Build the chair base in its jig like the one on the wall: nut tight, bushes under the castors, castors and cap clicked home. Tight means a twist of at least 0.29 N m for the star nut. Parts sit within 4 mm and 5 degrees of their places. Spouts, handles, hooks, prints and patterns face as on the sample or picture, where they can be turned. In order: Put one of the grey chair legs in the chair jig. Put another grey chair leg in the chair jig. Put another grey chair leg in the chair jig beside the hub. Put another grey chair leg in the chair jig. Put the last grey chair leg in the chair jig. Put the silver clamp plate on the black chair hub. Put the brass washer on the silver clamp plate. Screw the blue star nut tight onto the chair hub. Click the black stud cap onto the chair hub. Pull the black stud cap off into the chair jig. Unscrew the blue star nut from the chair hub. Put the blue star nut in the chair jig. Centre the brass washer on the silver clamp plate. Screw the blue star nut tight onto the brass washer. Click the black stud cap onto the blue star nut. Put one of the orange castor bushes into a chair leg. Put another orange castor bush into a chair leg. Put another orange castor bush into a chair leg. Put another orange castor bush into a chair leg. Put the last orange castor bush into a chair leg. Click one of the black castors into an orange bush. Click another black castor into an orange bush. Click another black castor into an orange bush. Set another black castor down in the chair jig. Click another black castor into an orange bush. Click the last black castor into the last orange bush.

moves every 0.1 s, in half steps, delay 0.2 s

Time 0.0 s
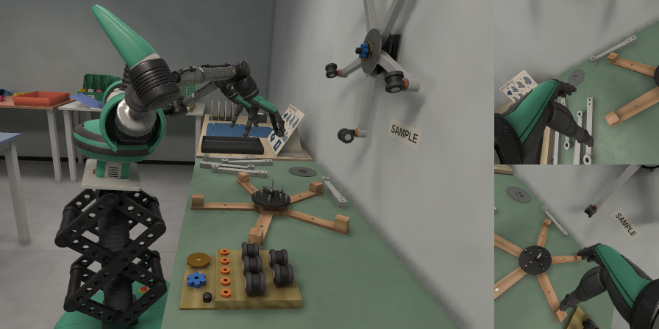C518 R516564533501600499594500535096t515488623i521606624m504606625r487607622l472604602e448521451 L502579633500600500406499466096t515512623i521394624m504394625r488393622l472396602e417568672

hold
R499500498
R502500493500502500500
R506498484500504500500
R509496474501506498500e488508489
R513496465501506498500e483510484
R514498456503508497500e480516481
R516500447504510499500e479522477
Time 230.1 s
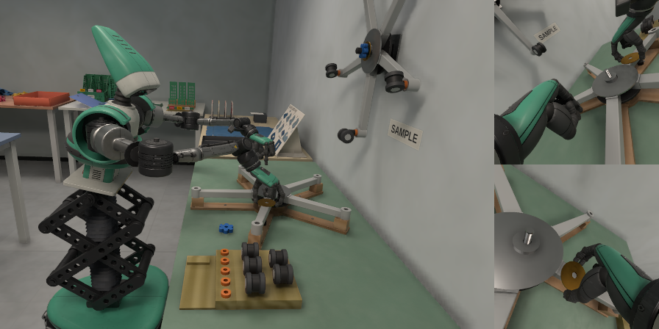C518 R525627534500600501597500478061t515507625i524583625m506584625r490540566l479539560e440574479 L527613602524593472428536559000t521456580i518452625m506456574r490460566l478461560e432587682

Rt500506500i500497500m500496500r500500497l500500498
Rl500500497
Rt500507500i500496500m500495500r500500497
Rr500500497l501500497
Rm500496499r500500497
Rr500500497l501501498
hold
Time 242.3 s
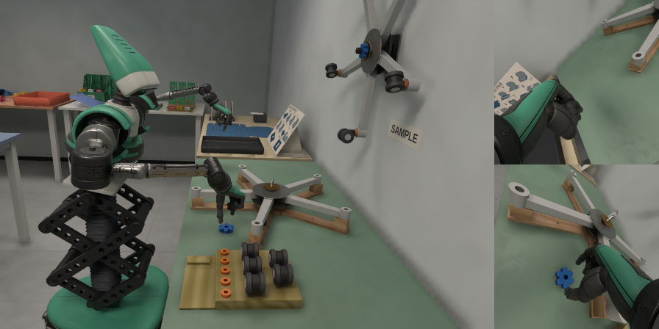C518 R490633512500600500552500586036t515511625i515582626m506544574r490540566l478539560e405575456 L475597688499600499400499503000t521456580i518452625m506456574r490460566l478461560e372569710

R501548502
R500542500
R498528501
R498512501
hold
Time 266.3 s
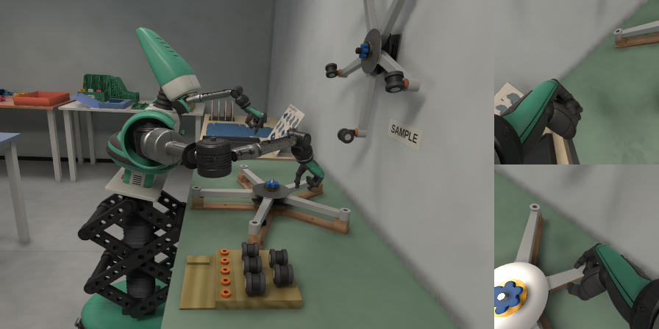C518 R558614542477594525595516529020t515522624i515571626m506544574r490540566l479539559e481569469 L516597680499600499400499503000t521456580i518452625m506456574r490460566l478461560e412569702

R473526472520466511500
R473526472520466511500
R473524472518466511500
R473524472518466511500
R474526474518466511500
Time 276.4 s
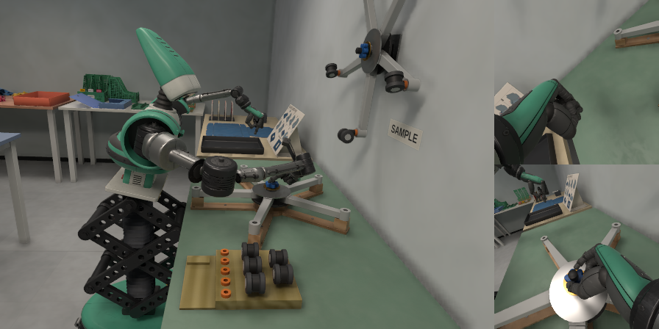C518 R533616562435566538552502586018t516523625i515569626m507544568r490542560l478540555e485584475 L516597680499600499400499503000t521456580i518452625m506456574r490460566l478461560e412569702

Rm500499504r500500502l500500502
R498500501498500499500m500500502r500500502l500500501
R498498501496500493500r500500502
R498496501495502489500
R498494501492502488500r500499501
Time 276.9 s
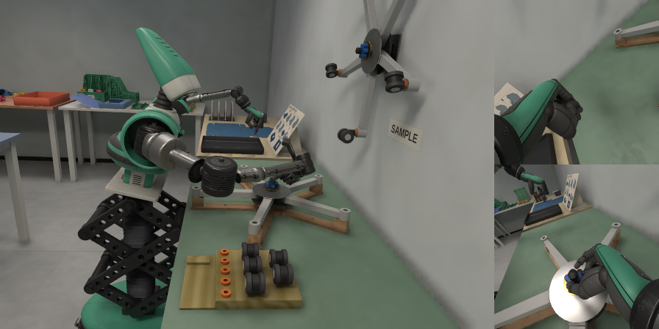C518 R533616562435566537552502586019t515523625i515571626m506543574r490542563l478539559e485584475 L516597680499600499400499503000t521456580i518452625m506456574r490460566l478461560e412569702

R498492501492502486500r500499501
R496492501492502486500e495478489
R496494501492502486500r500499501
R496494501490502486500
R498496501490502486500
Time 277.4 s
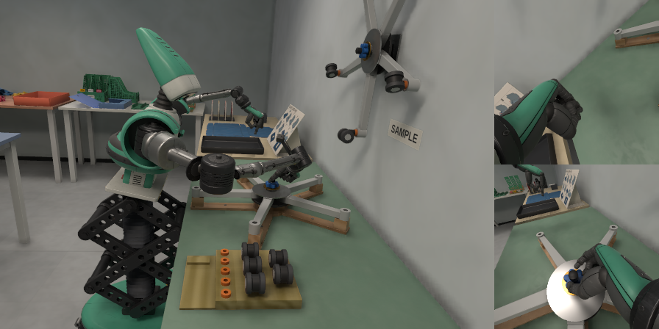C518 R533615562443574534553502585019t515523625i515571626m506543574r490541565l479539559e484580473 L516597680499600499400499503000t521456580i518452625m506456574r490460566l478461560e412569702

R498494501492502486500
R498494501492502486500
R496494501492502486500
R496494501492502486500
R496494501492502486500
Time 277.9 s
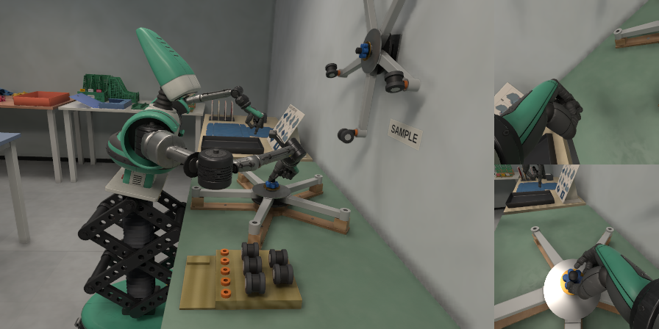C518 R533614562454584528555502583019t515523625i515571626m506543574r490540566l479539559e482577471 L516597680499600499400499503000t521456580i518452625m506456574r490460566l478461560e412569702

R496496501492502486500
R496496501492502486500
R496494501492502486500
R496494501492502486500
R498494501492502486500
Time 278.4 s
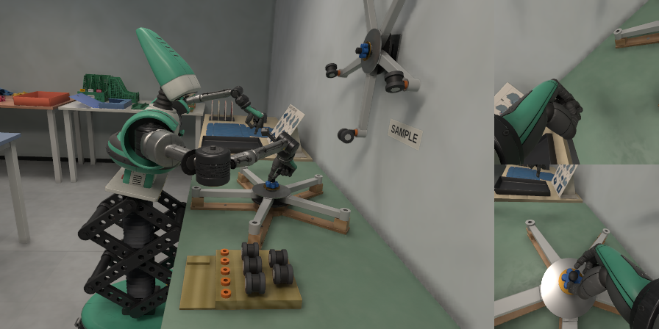C518 R533613562464590523557502582019t515523625i515571626m506543574r490540566l479539559e481574469 L516597680499600499400499503000t521456580i518452625m506456574r490460566l478461560e412569702

R498496501490502486500
R496496501490502486500
R497494503492502486500
R496494501492502486500
R496496501492502486500
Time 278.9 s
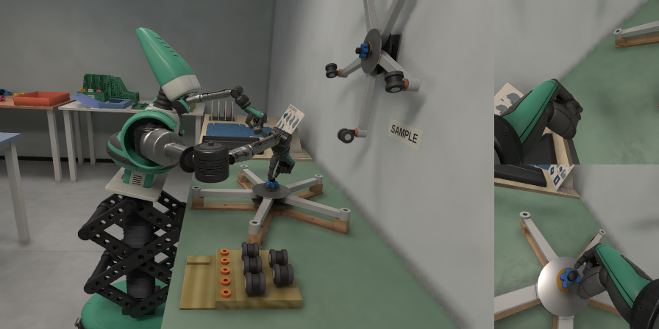C518 R532612562476596516559502581019t515523625i515571626m506543574r490540566l479539559e480571468 L516597680499600499400499503000t521456580i518452625m506456574r490460566l478461560e412569702

R498496501492502486500
R497496503492502486500
R497496503492502486500e498482499
R496496501490502486500
R496496501490502488500
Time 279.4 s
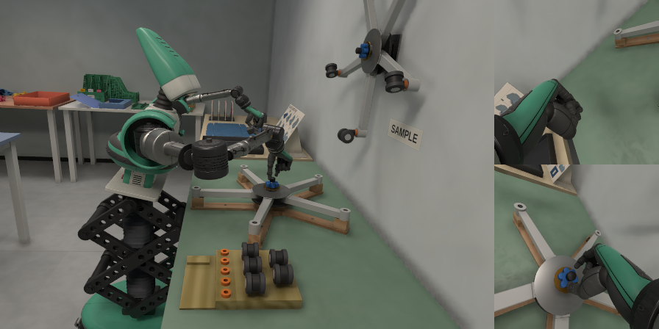C518 R532611562488599509560500580019t515523625i515571626m506543574r490540566l479539559e479569468 L516597680499600499400499503000t521456580i518452625m506456574r490460566l478461560e412569702

R496496501493502490500
R498498501496502493500
R500498500499500496500
hold
hold
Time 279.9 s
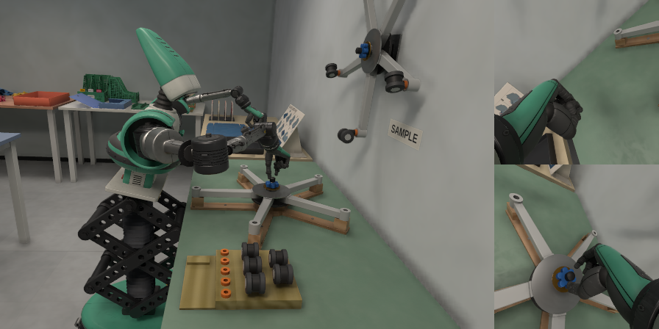C518 R532610562500600501562499578019t515523625i515571626m506543574r490540566l479539559e479566468 L516597680499600499400499503000t521456580i518452625m506456574r490460566l478461560e412569702

hold
Rt500506500i500493500
Rt500511500i500488500
Rt501515496i502485496m500500499r500500499l500500499
Rt500501500i500497500m500500501r500500501l501500500
Rt500501501i500500501r500500501
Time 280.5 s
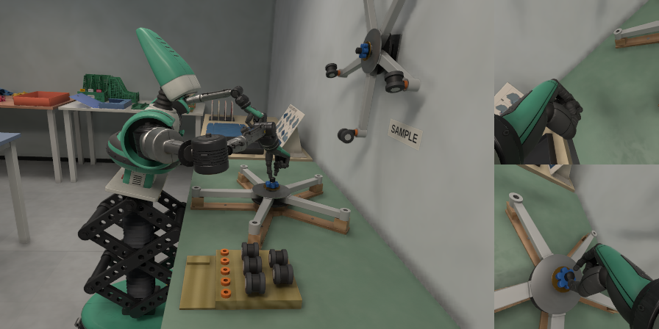C518 R532610562500600501562499579007t515531625i515562626m506543574r490540566l479539559e479566468 L516597680499600499400499503000t521456580i518452625m506456574r490460566l478461560e412569702

Rt501516494i502483493m500500499r500500499l500500499
Rt500499500i500499500m500501500r499500500l500500501
Rt499497501m500501500r500500501l500500501
Rm500500501r500500501l500500501
hold
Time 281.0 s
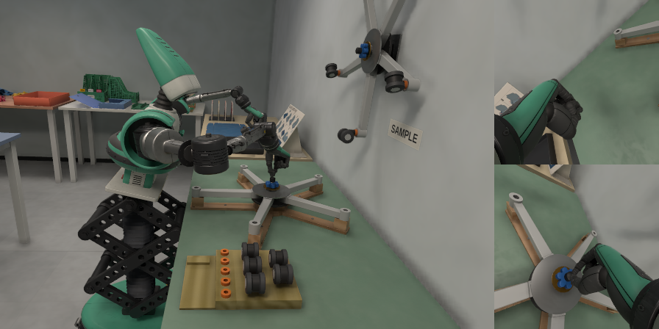C518 R532610562500600501562499579000t515538623i517554624m506544574r490540566l479539559e479566468 L516597680499600499400499503000t521456580i518452625m506456574r490460566l478461560e412569702

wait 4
R500504500
R498512501
R498518499
R499522498
R499528498t501500500
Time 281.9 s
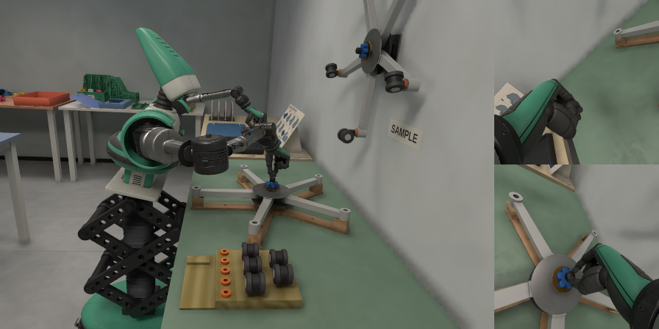C518 R532611562500600501562499579002t515534624i516559625m506544575r490540566l479539560e479566468 L516597680499600499400499503000t521456580i518452625m506456574r490460566l478461560e412569702

R499532498
R499534498
hold
Ri500499500
Rt502506498i501493498m500500498r500500498l500500499
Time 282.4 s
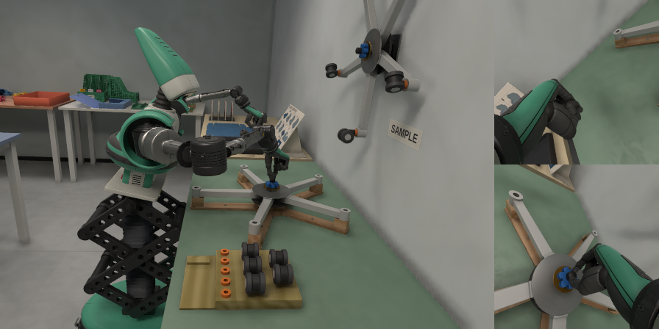C518 R532613563502600502562497579002t514534624i516559625m506544575r490540566l479539560e479567467 L516597680500600499400500503000t521456580i518452625m506456574r490460566l478461560e412569702

Rm500500497r500500497l500500498
R499526498t501503499i501497499m500500499r500500499l500500499
R499514496t500500501i500501500m500500502r500500502l500500501
R499504498t500499501i500502501m500500502r500500502
R499496498t500498500i500502500
R499494498t500497500i499503500
R499494498t500496500i499503500
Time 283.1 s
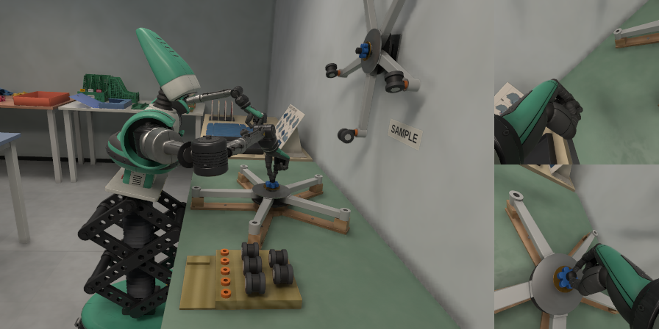C518 R532612563500600501562499579003t514534624i516560625m506544575r490540566l478539560e479567467 L516598680499600499400499503000t521456580i518452625m506456574r490460566l478461560e412569702

Rt500491500i499509500
Rt501493500
R500504500
R500512500t501498500
R500518500t500499501l501500500
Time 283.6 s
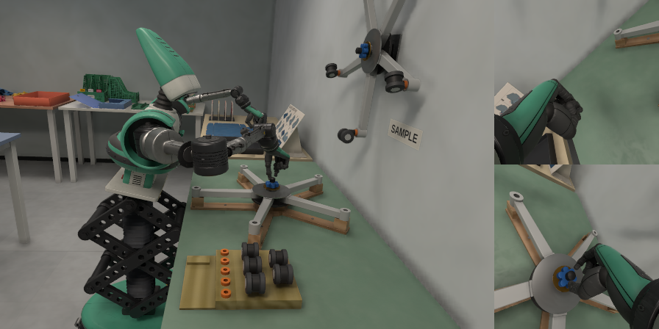C518 R532611562500600501562499579015t514526624i515568625m506544575r490540566l478539560e479567467 L516597680499600499400499503000t521456580i518452625m506456574r490460566l478461560e412569702

R500518500t500499501
R500514500
hold
hold
hold
